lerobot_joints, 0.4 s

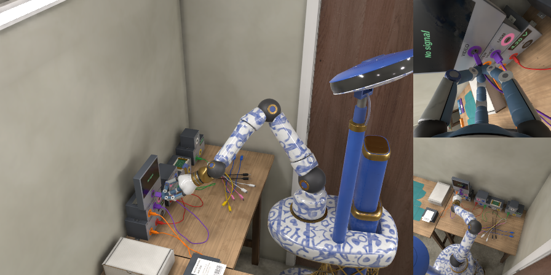R joints 35 37 67 117 53 -36 119, 650 156 1032, 84 17 -51, -53 8 -84, 0, tips 0 -7 145, 6 1 148, -6 1 148. Torso joints 507. Base. Camera 140 1453 2189, 20 -82 -54, -98 -21 -4
{"j1.pos": 35.5, "j2.pos": 37.2, "j3.pos": 66.5, "j4.pos": 117.1, "j5.pos": 52.8, "j6.pos": -35.9, "j7.pos": 119.2, "grip.pos": 0, "thumb_x.pos": 0.0, "thumb_y.pos": -7.2, "thumb_z.pos": 145.1, "index_x.pos": 6.2, "index_y.pos": 1.2, "index_z.pos": 147.6, "middle_x.pos": -5.7, "middle_y.pos": 1.1, "middle_z.pos": 148.1, "t1.pos": 507.1, "forward.pos": 0.0, "left.pos": 0.0, "turn_left.pos": 0.0}

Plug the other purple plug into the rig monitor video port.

{"j1.pos": 26.8, "j2.pos": 32.7, "j3.pos": 59.6, "j4.pos": 113.7, "j5.pos": 65.9, "j6.pos": -37.9, "j7.pos": 103.2, "grip.pos": 5, "thumb_x.pos": 0.0, "thumb_y.pos": 3.3, "thumb_z.pos": 139.3, "index_x.pos": -13.7, "index_y.pos": -7.9, "index_z.pos": 133.9, "middle_x.pos": 15.3, "middle_y.pos": -8.7, "middle_z.pos": 133.4, "t1.pos": 507.1, "forward.pos": -0.2, "left.pos": -0.1, "turn_left.pos": 0.0}
